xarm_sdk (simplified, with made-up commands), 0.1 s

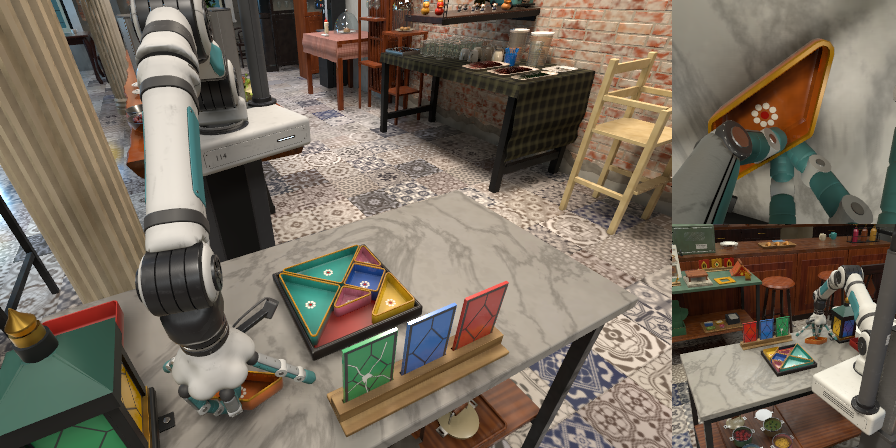R 653 -274 29, -3 4 -100, 72 -69 -5, 3, tips 0 -10 146, 113 -37 129, 6 6 149, -6 6 149, -113 -37 129. Camera 1005 -320 540, -68 49 -55, 60 80 -4
arm.set_servo_cartesian([653.4, -273.7, 29.3, -177.3, -0.2, 46.4])
arm.set_gripper_position(15)
arm.move_thumb(0.0, -10.4, 146.2)
arm.move_index(112.7, -36.7, 129.3)
arm.move_middle(6.0, 6.4, 148.9)
arm.move_ring(-6.4, 6.4, 148.6)
arm.move_little(-112.9, -36.9, 129.1)

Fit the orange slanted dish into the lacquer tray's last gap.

arm.set_servo_cartesian([653.1, -273.4, 29.0, -177.2, -0.2, 46.4])
arm.set_gripper_position(114)
arm.move_thumb(0.0, 20.7, 121.7)
arm.move_index(106.4, -34.6, 134.6)
arm.move_middle(-12.0, -16.4, 122.8)
arm.move_ring(12.1, -16.5, 123.5)
arm.move_little(-106.2, -34.8, 134.7)
